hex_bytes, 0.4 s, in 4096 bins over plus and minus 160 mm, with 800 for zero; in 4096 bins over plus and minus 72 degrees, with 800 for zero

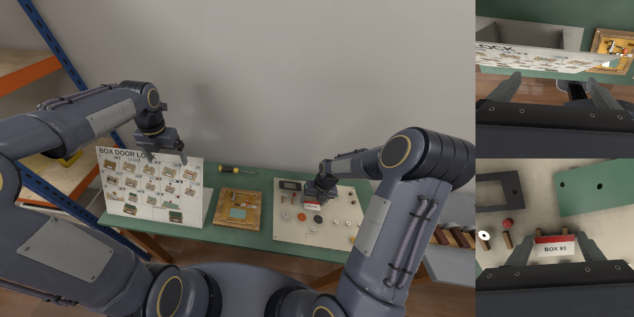R 326 699 379, 0 100 0, 99 0 -15, 75. L -234 437 390, 0 100 0, 99 0 -14, 110. Base. Camera 1589, 0 74 67, 100 0 0

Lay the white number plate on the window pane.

8008008008008008007BB800800800800800800000800800800
